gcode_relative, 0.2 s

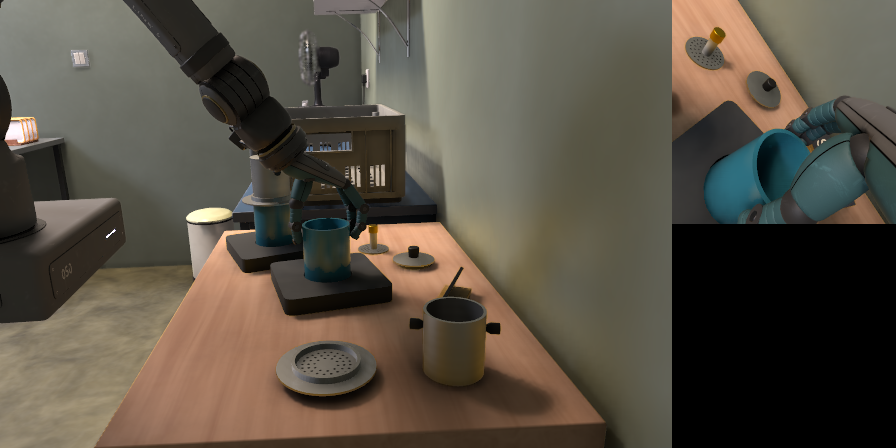R 489 22 80, 0 0 -100, 98 22 0, 63, tips 13 1 104, 18 77 105, 3 77 105. Base. Camera 457 -654 282, 7 96 -27, 100 -8 -3

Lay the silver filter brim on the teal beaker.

G91 G1 X0.0 Y0.0 Z0.0 A0.0 B0.0 C0.0 S72.0
M100 (thumb) 0.0 -2.0 0.0
M100 (index) 0.0 1.8 0.0
M100 (middle) 0.0 1.9 0.0
